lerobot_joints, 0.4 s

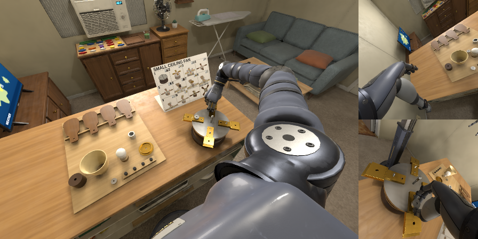R joints 67 69 -92 48 -52 91 47, 414 -556 139, 0 -1 -100, -26 96 -1, 18, tips 12 30 123, 24 63 125, 6 62 124, -10 42 56, -22 42 51. L joints 67 94 -38 138 86 -82 46, 381 331 432, 0 0 -100, -100 0 0, 96, tips 15 12 123, 21 -106 124, 4 -106 125, -13 -107 122, -28 -104 102. Torso joints 866. Base. Head -40 50. Camera 110 -49 714, 49 -41 -77, -64 -77 0
{"right_j1.pos": 66.7, "right_j2.pos": 68.6, "right_j3.pos": -91.6, "right_j4.pos": 48.4, "right_j5.pos": -52.3, "right_j6.pos": 91.3, "right_j7.pos": 47.2, "right_grip.pos": 19, "right_thumb_x.pos": 11.7, "right_thumb_y.pos": 29.7, "right_thumb_z.pos": 123.5, "right_index_x.pos": 24.1, "right_index_y.pos": 63.2, "right_index_z.pos": 124.6, "right_middle_x.pos": 5.5, "right_middle_y.pos": 62.0, "right_middle_z.pos": 124.2, "right_ring_x.pos": -9.7, "right_ring_y.pos": 42.1, "right_ring_z.pos": 56.0, "right_little_x.pos": -21.8, "right_little_y.pos": 41.7, "right_little_z.pos": 51.3, "left_j1.pos": 66.5, "left_j2.pos": 93.6, "left_j3.pos": -37.8, "left_j4.pos": 138.1, "left_j5.pos": 85.9, "left_j6.pos": -82.2, "left_j7.pos": 46.4, "left_grip.pos": 100, "left_thumb_x.pos": 15.0, "left_thumb_y.pos": 12.0, "left_thumb_z.pos": 123.1, "left_index_x.pos": 21.1, "left_index_y.pos": -105.7, "left_index_z.pos": 124.2, "left_middle_x.pos": 4.0, "left_middle_y.pos": -106.2, "left_middle_z.pos": 125.3, "left_ring_x.pos": -12.5, "left_ring_y.pos": -106.9, "left_ring_z.pos": 121.5, "left_little_x.pos": -28.1, "left_little_y.pos": -104.4, "left_little_z.pos": 102.2, "t1.pos": 865.6, "forward.pos": 0.0, "left.pos": 0.0, "turn_left.pos": 0.0, "pan.pos": -39.8, "tilt.pos": 50.4}

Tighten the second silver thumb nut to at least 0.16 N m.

{"right_j1.pos": 61.6, "right_j2.pos": 78.1, "right_j3.pos": -89.1, "right_j4.pos": 59.6, "right_j5.pos": -42.3, "right_j6.pos": 73.6, "right_j7.pos": 68.4, "right_grip.pos": 3, "right_thumb_x.pos": 20.4, "right_thumb_y.pos": 47.2, "right_thumb_z.pos": 118.2, "right_index_x.pos": 22.5, "right_index_y.pos": 56.2, "right_index_z.pos": 121.9, "right_middle_x.pos": 5.6, "right_middle_y.pos": 54.0, "right_middle_z.pos": 121.5, "right_ring_x.pos": -10.7, "right_ring_y.pos": 43.1, "right_ring_z.pos": 56.0, "right_little_x.pos": -21.3, "right_little_y.pos": 41.2, "right_little_z.pos": 51.9, "left_j1.pos": 66.5, "left_j2.pos": 93.5, "left_j3.pos": -37.9, "left_j4.pos": 138.0, "left_j5.pos": 85.9, "left_j6.pos": -82.2, "left_j7.pos": 46.3, "left_grip.pos": 100, "left_thumb_x.pos": 15.0, "left_thumb_y.pos": 12.0, "left_thumb_z.pos": 123.1, "left_index_x.pos": 21.1, "left_index_y.pos": -105.6, "left_index_z.pos": 124.2, "left_middle_x.pos": 4.0, "left_middle_y.pos": -106.2, "left_middle_z.pos": 125.3, "left_ring_x.pos": -12.6, "left_ring_y.pos": -106.9, "left_ring_z.pos": 121.5, "left_little_x.pos": -28.2, "left_little_y.pos": -104.4, "left_little_z.pos": 102.2, "t1.pos": 865.5, "forward.pos": -0.1, "left.pos": 0.0, "turn_left.pos": 0.0, "pan.pos": -39.8, "tilt.pos": 50.4}
